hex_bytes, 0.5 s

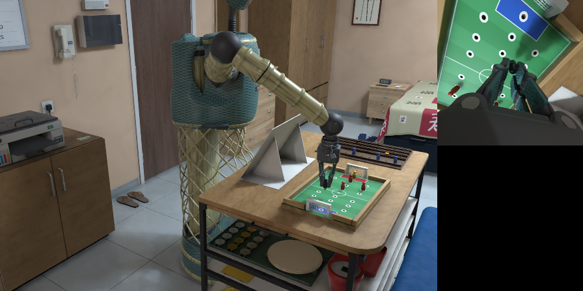R 417 655 1383, 0 100 0, -92 0 38, 14. Base. Camera 749, 0 34 94, 100 1 0

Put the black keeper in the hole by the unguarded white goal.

AF37EF88A800800800FFF800800800
